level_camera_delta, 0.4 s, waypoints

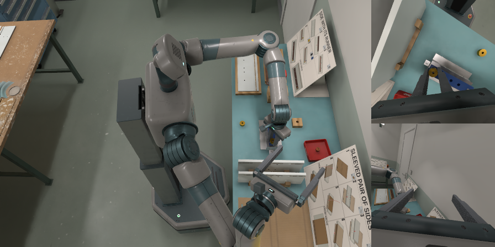R 246 884 371, 68 12 72, 73 -17 -66, 128. L 276 1376 691, -1 100 0, -56 0 83, 28. Base. Camera 2300, -10 85 51, 99 12 0

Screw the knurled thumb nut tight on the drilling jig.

R500500500500500500500 L500500500500614499473 B500500500
